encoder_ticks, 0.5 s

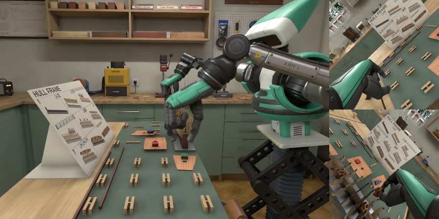R joints 110 50 -90 115 77 -66 42, 499 -75 166, 1 0 -100, 88 48 1, 3, tips 15 34 124, 16 58 125, 6 45 62, -10 43 56, -22 42 51. L joints 122 101 -98 110 88 -71 6, 441 470 173, 0 -1 -100, -100 6 0, 13, tips 15 -27 124, 15 -67 126, 7 -43 74, -10 -40 66, -22 -40 59. Torso joints 243. Base. Camera 442 970 335, 8 -98 -19, -100 -8 1
3296,2614,1020,3359,2925,1301,2521,3,15,34,124,16,58,125,6,45,62,-10,43,56,-22,42,51,3441,3198,939,3298,3047,1243,2119,13,15,-27,124,15,-67,126,7,-43,74,-10,-40,66,-22,-40,59,243,0,0,2048

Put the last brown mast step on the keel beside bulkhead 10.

3295,2808,1020,3486,2863,1216,2657,0,16,44,121,18,48,122,6,45,62,-10,44,56,-21,42,51,3438,3198,934,3298,3045,1248,2119,12,15,-27,124,15,-66,126,6,-43,74,-10,-40,66,-21,-39,59,246,0,0,2048
